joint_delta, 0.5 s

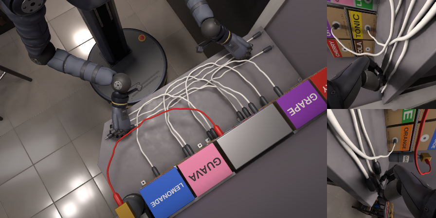R joints -7 16 -27 104 -47 -80 27, 416 -299 13, -4 -71 -71, 99 -13 7, 3, tips 13 34 123, 18 60 124, 6 43 65, -10 41 57, -21 41 52. L joints -4 15 -12 98 -36 -55 8, 498 346 12, 14 69 -71, -99 13 -6, 3, tips 13 -34 124, 16 -60 126, 7 -44 71, -10 -41 63, -21 -39 57. Torso joints 841. Camera 637 -229 1117, -15 13 -98, 64 76 0

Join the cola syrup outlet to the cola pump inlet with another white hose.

R445529473699504405385497t503507498i499492497m500501498r500501499l500501499 L428566504711584395401497t503486496i502512496m500500495r500499495l500499496
